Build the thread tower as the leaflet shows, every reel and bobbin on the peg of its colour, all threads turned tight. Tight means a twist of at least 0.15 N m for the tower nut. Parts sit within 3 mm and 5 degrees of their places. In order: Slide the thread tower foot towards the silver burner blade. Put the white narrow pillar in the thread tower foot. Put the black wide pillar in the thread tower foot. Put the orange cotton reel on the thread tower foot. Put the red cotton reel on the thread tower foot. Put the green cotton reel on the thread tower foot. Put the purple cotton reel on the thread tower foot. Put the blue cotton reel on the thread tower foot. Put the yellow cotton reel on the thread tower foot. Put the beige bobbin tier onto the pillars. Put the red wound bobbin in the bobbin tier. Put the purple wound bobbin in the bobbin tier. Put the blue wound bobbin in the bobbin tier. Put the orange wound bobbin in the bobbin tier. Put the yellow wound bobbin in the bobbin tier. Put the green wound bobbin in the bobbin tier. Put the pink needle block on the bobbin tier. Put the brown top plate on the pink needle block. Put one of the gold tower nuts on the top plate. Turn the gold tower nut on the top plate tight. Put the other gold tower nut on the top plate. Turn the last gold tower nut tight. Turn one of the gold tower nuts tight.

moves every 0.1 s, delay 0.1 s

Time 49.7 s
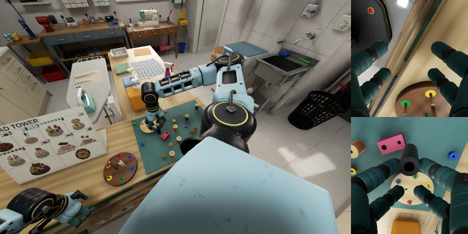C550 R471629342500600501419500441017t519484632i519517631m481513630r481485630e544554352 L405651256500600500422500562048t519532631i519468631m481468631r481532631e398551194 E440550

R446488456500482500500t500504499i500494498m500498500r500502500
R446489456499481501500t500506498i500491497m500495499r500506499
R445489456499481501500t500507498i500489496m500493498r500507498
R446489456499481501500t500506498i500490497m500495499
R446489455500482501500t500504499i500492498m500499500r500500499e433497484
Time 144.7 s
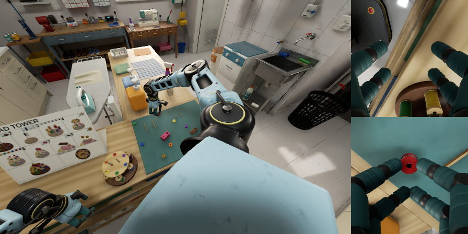C550 R463654387500600501471501404014t519485631i519515631m481507628r481494628e522562353 L406651256500600500422501562048t519532631i519468631m481468631r481532631e398551194 E440550

R462483440499503501500e486493500
R462483440e482494499
R462483440500503500500e476494498
R462484440e471497496
R462484440499503500500e467497495
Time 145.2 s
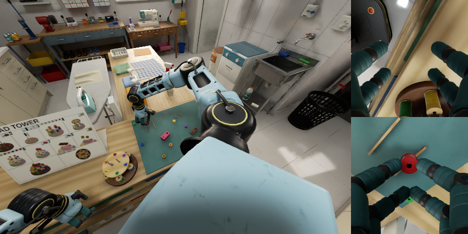C550 R448648363500600501468501405014t519485631i519515631m481507628r481494628e517559353 L406652256500600500422501562048t519532631i519468631m481468631r481532631e398551194 E440550

R462484440e464497493
R462484440499503501500e462496491
R463483440
R463483440500502500500
R463484441500502500500
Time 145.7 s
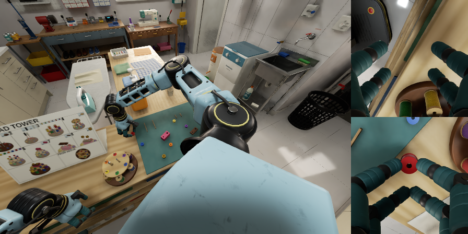C550 R432641339500600500464500407014t519485631i519515631m481507628r481494628e504557351 L406651256500600500422501562048t519532631i519468631m481468631r481532631e398551194 E440550

R462486441500503500500
R463490442
R470497451e462503476
R478504463499501501500
R488505479
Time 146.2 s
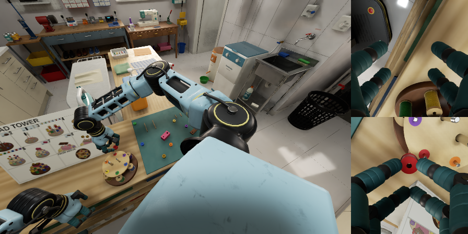C550 R418637316500600501461501408014t519485631i519515631m481507628r481494628e487557342 L406651256500600500422500562048t519532631i519468631m481468631r481532631e399551194 E440550

hold
R500501497
R501500499500500500500
hold
hold
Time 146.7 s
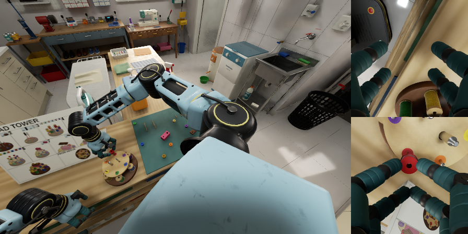C550 R415639312500600500461500408014t519485631i519515631m481507628r481494628e483558339 L406651256500600500422500562048t519532631i519468631m481468631r481532631e398551194 E440550

hold
hold
hold
R502500501
R502500502
hold
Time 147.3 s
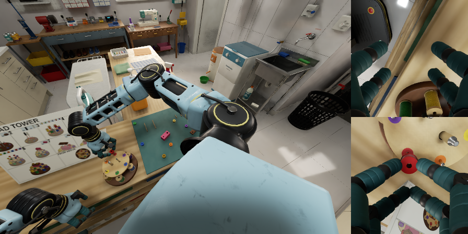C550 R415639313500600500461500408014t519485631i519515631m481507628r481494628e483558339 L406651256500600500422500562048t519532631i519468631m481468631r481532631e399551194 E440550

hold
hold
R502504500
R502509500
R502512500
R501513499
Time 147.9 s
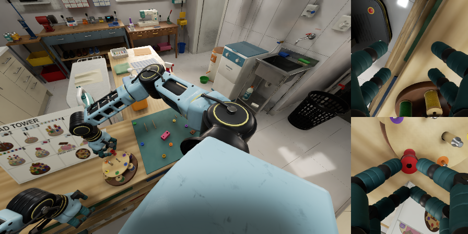C550 R416640313500600500461500408014t519485631i519515631m481507628r481494628e483559339 L406651256500600500422500562048t519532631i519468631m481468631r481532631e399551194 E440550

R501514499
R501513499
R501509500
hold
hold
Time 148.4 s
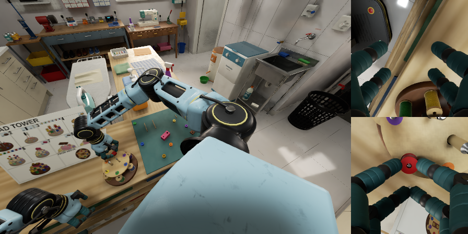C550 R416646313500600500461500408014t519485631i519515631m481507628r481494628e482562338 L406651256500600500422500562048t519532631i519468631m481468631r481532631e399551194 E440550

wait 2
Rt500504499i500494498m500498499r500502499
Rt500499500i500499500m500501500r500501500
Rt500498500i500502500m500502500r500498500
Rt500496500i500504500m500504500r500496500
Rt500493500i500507500m500509501r500489501
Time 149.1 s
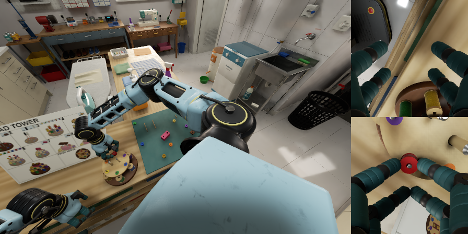C550 R416646313500600500461500408017t519483631i519516631m481508628r481493628e482562338 L406651256500600500422500562048t519532631i519468631m481468631r481532631e399551194 E440550

R501498499m500511502r500487502
R501489499t500497500m500510503r500489503
R503478500500501500500m500507502r500492502
R514470507500504500500m500505501
R528469516500507500500e527480521
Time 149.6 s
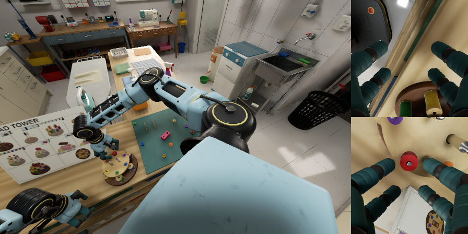C550 R416643313500600500461500408030t519477631i519523631m481520630r481480631e483561339 L406651256501600500422501562048t519532631i519468631m481468631r481532631e399551194 E440550

R544480525500511500500e540482527
R555494531500514500500
R561506534500516500500
R563512535500516499500
R563514535500516499500r500499500
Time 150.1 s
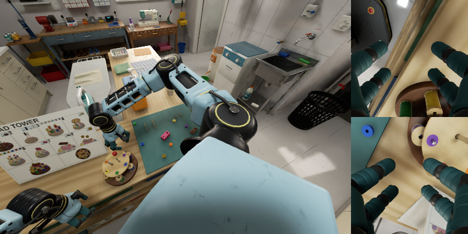C550 R432637323499600500447500415030t519477631i519523631m481523631r481478631e499555349 L406651256501600500422501562048t519532631i519468631m481468631r481532631e398551194 E440550

R563516535500516499500
R562516534500516499500
R563516534500516499500
R562516534500516499500e558500498
R562515534500516500500e556499494
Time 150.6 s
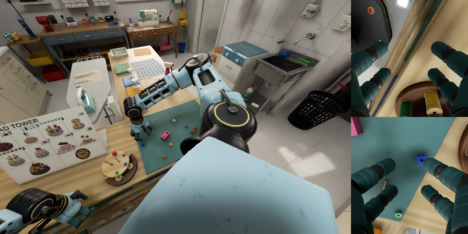C550 R457643338499600500430500429030t519477631i519523631m481523631r481477631e525556354 L406651256501600500422501562048t519532631i519468631m481468631r481532631e398551194 E440550

R562515534500515500500e554496491
R562515534500515499500e551497488
R561515534500516499500
R561515534501516499500
R561516534501516499500
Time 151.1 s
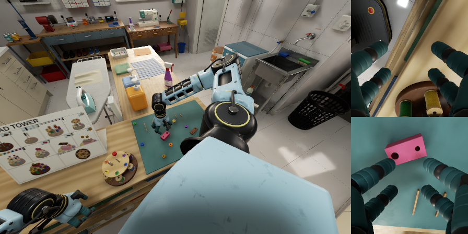C550 R482650353499600500416499446030t519477631i519523631m481523631r481477631e548556350 L406651256501600500422501562048t519532631i519468631m481468631r481532631e398551194 E440550

R561515534501516500500
R561515534501516500500
R560514533500515500500
R551512528500513499500
R540509521500510499500
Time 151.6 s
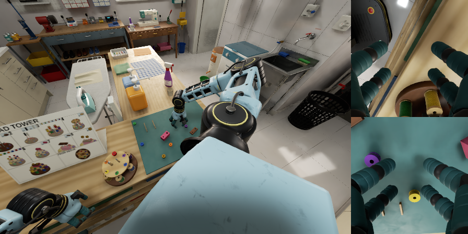C550 R506656367499600500406499467030t519477631i519523631m481523631r481477631e562555343 L405651256500600500422500562048t519532631i519468631m481468631r481532631e398551194 E440550

R523505512501506499500
R512502505
R504500501501501500500
R501499499
hold
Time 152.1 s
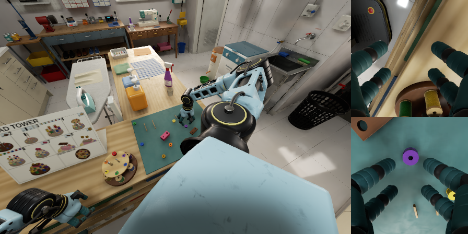C550 R516659373500600500403500475030t519477631i519523631m481523631r481477631e565554341 L405651256500600500422501562048t519532631i519468631m481468631r481532631e398551194 E440550

hold
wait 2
R499499498
R499499497
hold
hold
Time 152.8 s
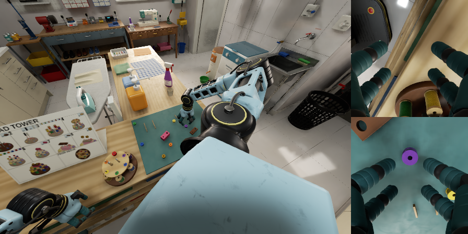C550 R516659373500600500403500476030t519477631i519523631m481523631r481477631e565554341 L405651256500600500422500562048t519532631i519468631m481468631r481532631e398551194 E440550

hold
R500505499
R500510499
R500514499
R500514499
R500510499
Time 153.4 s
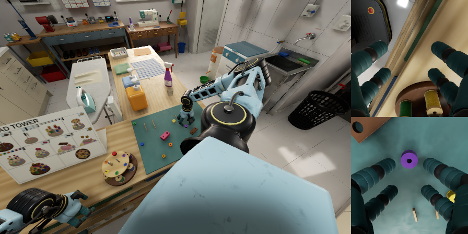C550 R516662373500600500403500476030t519477631i519523631m481523631r481477631e563554342 L405651256500600500422500562048t519532631i519468631m481468631r481532631e398551194 E440550

R500505499500500500500
hold
Rt500505500i500494499m500496500r500504500
Ri500494499
Rt500505500i500495500r500504500
